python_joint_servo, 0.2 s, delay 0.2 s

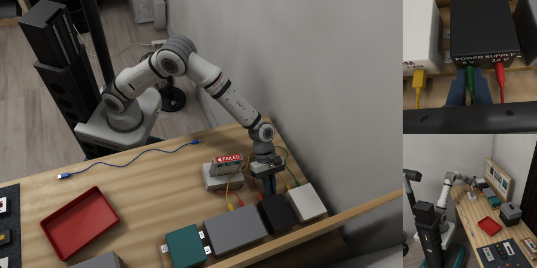R joints 8 34 93 -64 35 -85, 724 -213 52, 43 -58 -69, -81 -59 -1, 10. Torso joints 274. Base. Camera 499 -635 940, -7 55 -84, 96 26 9
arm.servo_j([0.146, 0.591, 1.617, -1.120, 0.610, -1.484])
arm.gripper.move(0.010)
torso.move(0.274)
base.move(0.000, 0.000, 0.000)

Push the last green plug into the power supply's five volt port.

arm.servo_j([0.160, 0.607, 1.600, -1.156, 0.602, -1.463])
arm.gripper.move(0.000)
